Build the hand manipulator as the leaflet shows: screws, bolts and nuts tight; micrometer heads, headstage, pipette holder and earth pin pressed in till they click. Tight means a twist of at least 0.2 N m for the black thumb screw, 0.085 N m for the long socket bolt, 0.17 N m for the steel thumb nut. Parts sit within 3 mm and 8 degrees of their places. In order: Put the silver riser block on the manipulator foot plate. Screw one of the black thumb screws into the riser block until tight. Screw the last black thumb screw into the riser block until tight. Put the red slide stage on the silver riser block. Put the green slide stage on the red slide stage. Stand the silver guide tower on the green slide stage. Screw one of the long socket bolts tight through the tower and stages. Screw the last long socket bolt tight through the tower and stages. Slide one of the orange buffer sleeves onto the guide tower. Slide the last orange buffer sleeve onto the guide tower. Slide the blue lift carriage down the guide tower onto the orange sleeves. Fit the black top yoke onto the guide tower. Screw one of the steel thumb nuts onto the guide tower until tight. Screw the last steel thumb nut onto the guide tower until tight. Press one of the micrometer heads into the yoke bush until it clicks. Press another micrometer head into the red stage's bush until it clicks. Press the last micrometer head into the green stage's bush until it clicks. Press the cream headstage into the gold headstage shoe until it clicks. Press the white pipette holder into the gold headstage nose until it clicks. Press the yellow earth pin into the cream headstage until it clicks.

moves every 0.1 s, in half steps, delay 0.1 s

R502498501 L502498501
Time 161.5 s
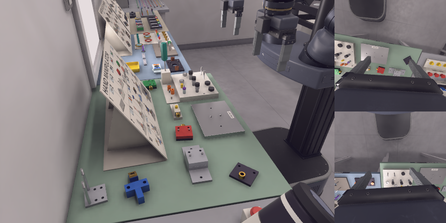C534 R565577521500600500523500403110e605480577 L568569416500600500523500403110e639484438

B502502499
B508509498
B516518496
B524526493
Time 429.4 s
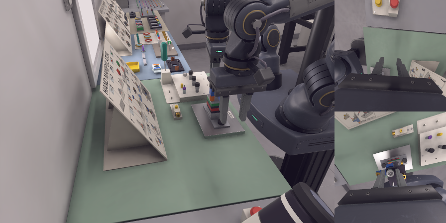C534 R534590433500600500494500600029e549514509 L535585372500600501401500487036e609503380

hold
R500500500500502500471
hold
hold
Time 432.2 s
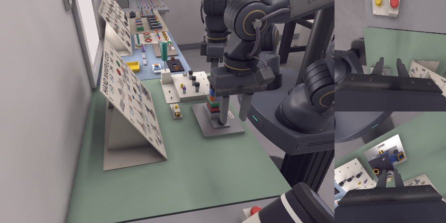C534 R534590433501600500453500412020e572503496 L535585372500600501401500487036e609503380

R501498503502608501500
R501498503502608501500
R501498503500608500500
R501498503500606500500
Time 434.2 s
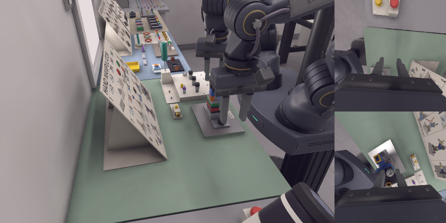C534 R534587433501600500404501527030e580502491 L535585372500600501401500487036e609503380

R498464513499476502500
R497470525500450500500
R495482539500424500500
R493494548500406500500
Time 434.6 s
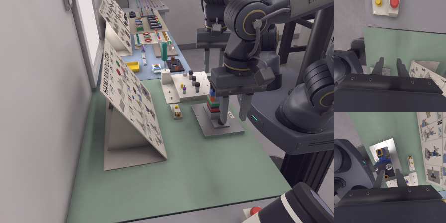C534 R533583439500600500401500485030e580501497 L535585372500600501401500487036e609503380

R492498549500398500500
R492498549500396500500
R491498551500394500500
R492500549500396500500
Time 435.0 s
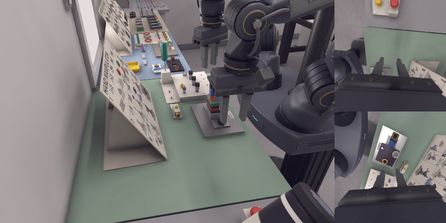C534 R531582448500600500432500426030e577501508 L535585372500600501401500487036e609503380

R494500550500398500500
R494498550500396500500
R492498549500396500500
R492500549500394500500
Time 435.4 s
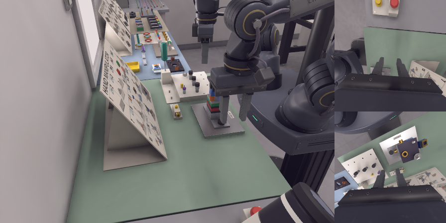C534 R529582458500600499501499400030e577501516 L535585372500600501401500487036e609503380

R494500550500394500500
R493498548500398500500
R492502549502398501500
R492504549502396501503
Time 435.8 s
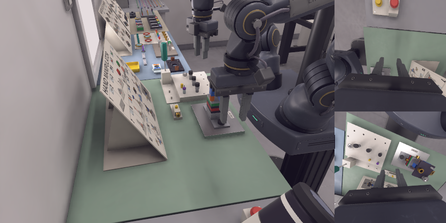C534 R527583469501600500571500430030e579502523 L535585372500600501401500487036e609503380

R493508548500406500500
R492514549500418500500
R490528562500448500500
R487544578500478500500
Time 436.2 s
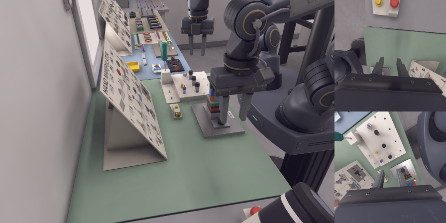C534 R525587480501600500598499480033e581503528 L535585372500600501401500487036e609503380

R484558590500494500500
R483568596500496500500
R483572596499496502500
R485572597501496503500
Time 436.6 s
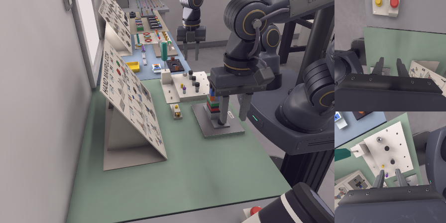C534 R521601500501600499599499484033e581503532 L535585372500600501401500487036e609503380

R485572597502496501500
R484572590502494501500
R489566566
R495556538
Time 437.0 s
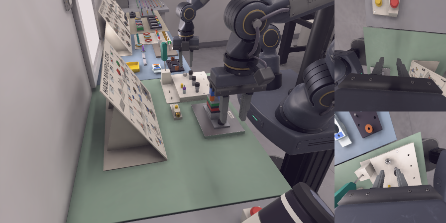C534 R518616518501600500599499487033e574505532 L535585372500600500401500487036e609503380

R500532513
hold
hold
hold
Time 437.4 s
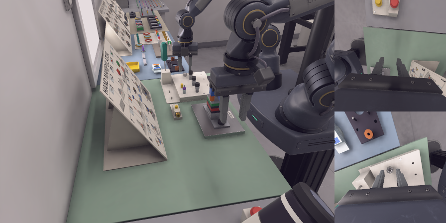C534 R518621520500600500599500487033e571506532 L535585372500600500401500487036e609503380

hold
hold
hold
R500498500
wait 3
R502522501
R502540501500500500467
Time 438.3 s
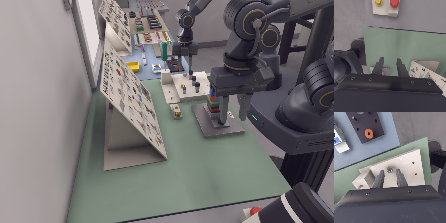C534 R518622520500600500599500487033e570507532 L535585372500600500401500487036e609503380

R502530501
R502512501
hold
hold
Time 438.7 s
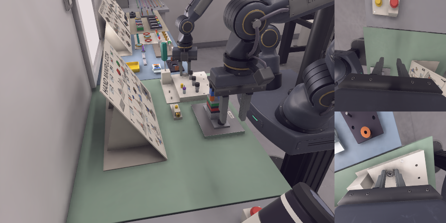C534 R518626520500600500599500487020e567508531 L535585372500600500401500487036e609503380

hold
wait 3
Re501506516
Re503510530
Re502512532
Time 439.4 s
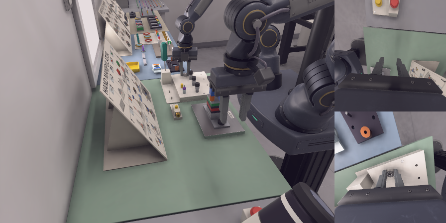C534 R518626520500600501599500487020e567509534 L535585372500600500401500487036e609503380

Re501510531
Re501512531
Re501512531
Re502514532
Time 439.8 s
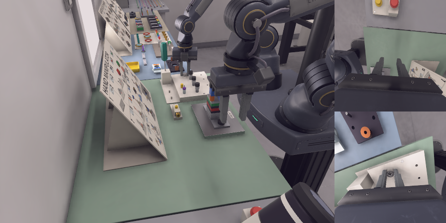C534 R518626520500600501599500487020e567511541 L535585372500600500401500487036e609503380

Re502516532
Re502516532
Re502518534
Re501520536
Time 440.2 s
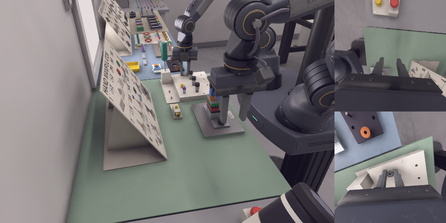C534 R518626520500600501599500487020e568515548 L535585372500600500401500487036e609503380

Re500524538
Re499526539
Re499528539
R501488498e507518528
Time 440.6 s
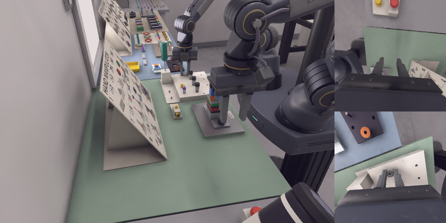C534 R518626520500600500599500487020e568520556 L535585372500600500401500487036e609503380

R501476498500498500500e514500507
R504460495500482500500e522486495
R508450488500460500500
R509446477500434500500
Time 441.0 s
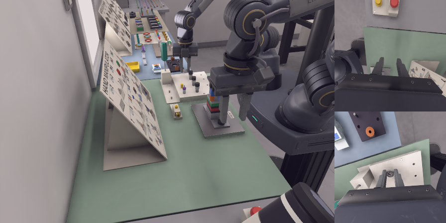C534 R518617518500600501600500508020e573518556 L535585372500600500401500487036e609503380

R512446470500410500500
R514448467500398500500
R514450467498398499500e513500506
R512448466498396499500e508504511
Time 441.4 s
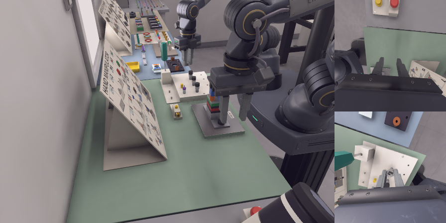C534 R520608512500600500575500566020e577516555 L535585372500600500401500487036e609503380

R513448468500394500500e504506511
R514448467500394500500e498510513
R514450467500398500500e490516517
R515452465500398500500e479522521
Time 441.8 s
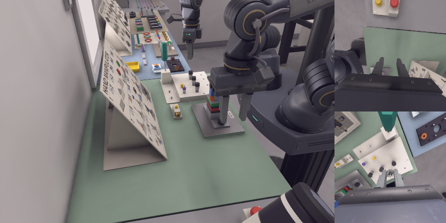C534 R523597505500600500508500600020e577518558 L535585372500600500401500487036e609503380

R515456459500394500500e468528520
R520462450500418500500e463520504
R525466434500446500500
R532474413500474500500
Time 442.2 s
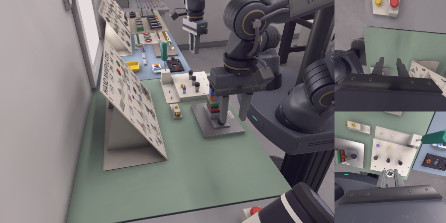C534 R527588494499600500450500586020e569522559 L535585372500600500401500487036e609503380

R539482395500488500500
R544486384
R543486381498496499500
R543486381
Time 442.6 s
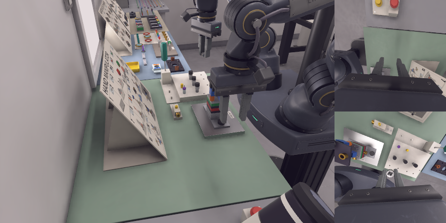C534 R535585470500600501444499583020e556519545 L535585372500600500401500487036e609503380

R543488381497496501500
R542488383
R543488386499496502500
R535500408
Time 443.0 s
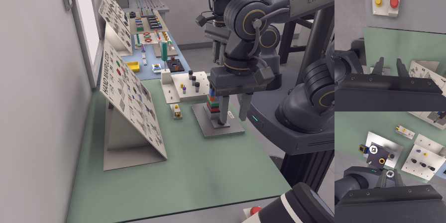C534 R544583445499600501442499581020e544520523 L535585372500600500401500487036e609503380

R525516434498498499500
R512516466
R505506489
hold
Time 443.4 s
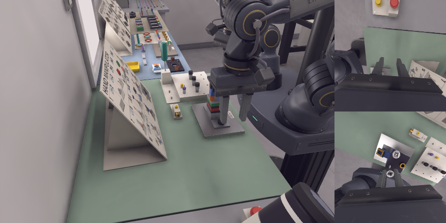C534 R547585436500600500441500581020e540521513 L535585372500600500401500487036e609503380

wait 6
R501500503
hold
hold
R495504496499502502500
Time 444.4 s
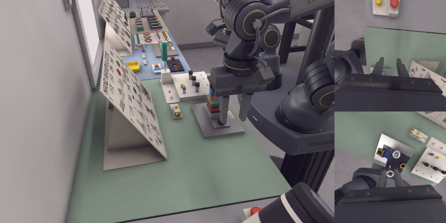C534 R547585436500600500441500581020e540521514 L535585372500600500401500487036e609503380

R489510490
R492512494
R496512498
R501514503
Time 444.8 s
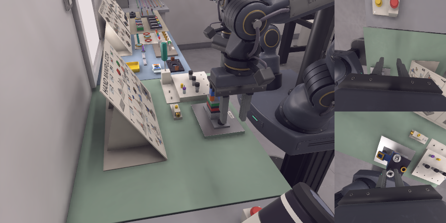C534 R545588434499600500442500581020e539522512 L535585372500600500401500487036e609503380

R502514501
R502508501
hold
hold
R501500503500544500500
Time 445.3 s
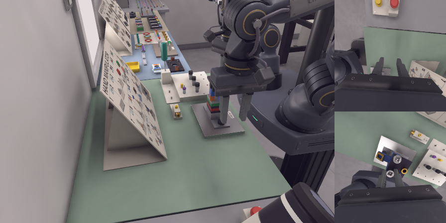C534 R545590434499600500442500581020e539523512 L535585372500600500401500487036e609503380

R501500503500590500500
R501500503500608500500
R501500503498606499500
R502500501500606500500
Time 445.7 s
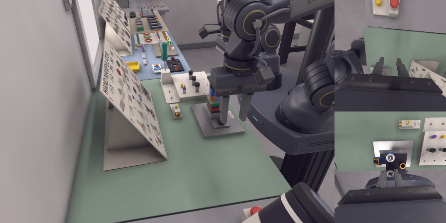C534 R545590434499600500500500600020e546517511 L535585372500600500401500487036e609503380

R502500501500608500500
R502500501499610502500e527480495
R502500501499606502500
R502500501498606499500
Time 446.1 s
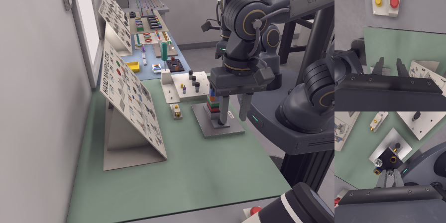C534 R545590434499600500578500563020e552512510 L535585372500600500401500487036e609503380

R502500501498608499500
R502500501497608501500
R502500501499606502500
R502500501500606500500
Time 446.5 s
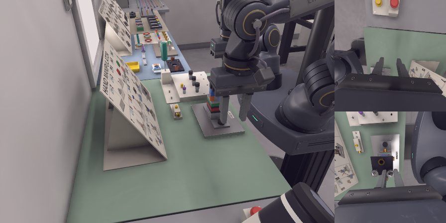C534 R545590434500600500599500489020e558508508 L535585372500600500401500487036e609503380

R502500501498608499500
R502500501497608501500
R502500501500606500500
R502500501500606500500
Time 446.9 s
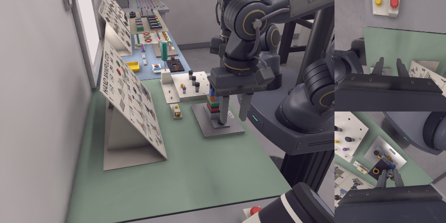C534 R545590434500600500568500427020e563506506 L535585372500600500401500487036e609503380

R502500501497608501500
R502500501497608501500e516494494
R502500501498608499500
R501500503498608499500
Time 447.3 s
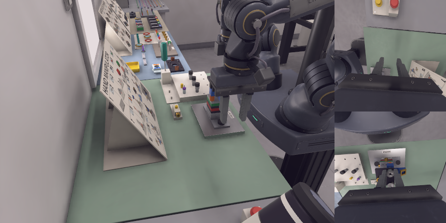C534 R545590434499600500495500400020e568504505 L535585372500600500401500487036e609503380

R501500503498606499500
R501500503500606500500
R501500503499606502500
R501500503499610502500
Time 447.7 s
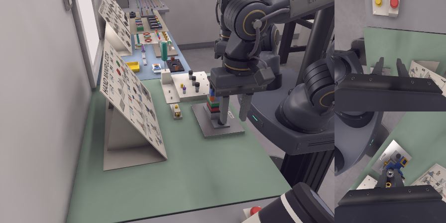C534 R545590434499600500420499441020e572503503 L535585372500600501401500487036e609503380

R501500503499610502500
R501498503497608501500
R501498503497598501500
R501498503499564502500
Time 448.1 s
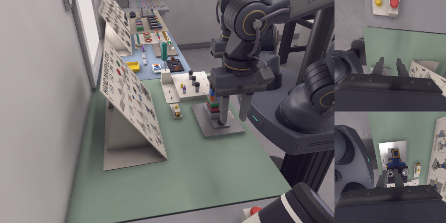C534 R545590434499600499401499515020e577502500 L535585372500600501401500487036e609503380

hold
hold
R501498503500500500500
hold
hold
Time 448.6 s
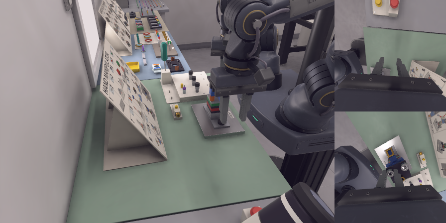C534 R545590434499600500403500525020e577501500 L535585372500600501401500487036e609503380

R501498503500500500510
R501498503500500500509
hold
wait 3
R504500502500492500500
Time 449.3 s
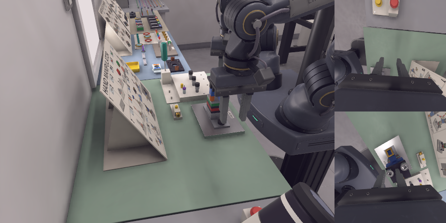C534 R545590435499600500403500525029e577501500 L535585372500600501401500487036e609503380

R504500502500456500500
R502500501501416503500
R502498501501396503500
R504498502500394500500
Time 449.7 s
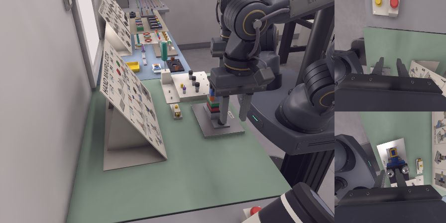C534 R545590434499600500403499474029e575502501 L535585372500600501401500487036e609503380

R501498503500394500500
R501500503500392500500
R502500501502392501500e472510511
R504500502502394501500
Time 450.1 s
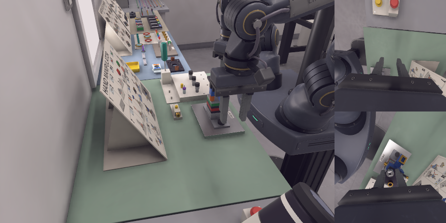C534 R545590434499600499443499418029e570503504 L535585372500600501401500487036e609503380

R501498503500394500500
R501498503500392500500
R502500501502392501500
R502500501502392501500
